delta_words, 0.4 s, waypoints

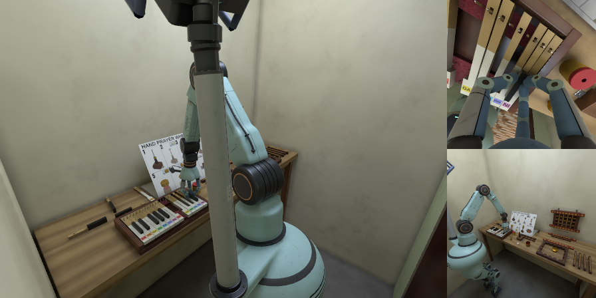R -155 590 890, -3 100 -4, 67 5 74, 8, tips 0 -15 146, 6 9 143, -6 9 143. Base. Camera 649, 0 37 93, 100 -1 0

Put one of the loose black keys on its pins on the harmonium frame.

R up 2 tipaway 0 open 38t500480500i519508503m480508503 B500500500
